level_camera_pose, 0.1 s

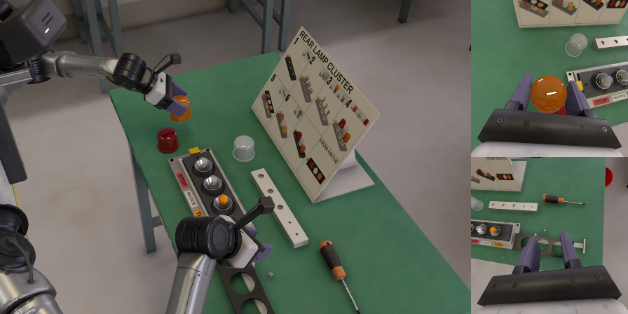R 52 918 686, 57 70 43, 61 0 -80, 36. L -141 1028 1259, 75 66 6, 7 0 -100, 57. Base. Camera 1979, 1 70 71, 100 -1 0
R513729421557570543561500420036 L465757565575566506507500400057 B500500500

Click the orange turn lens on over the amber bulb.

R513729421557570543561500421036 L470757552575566498497500400044
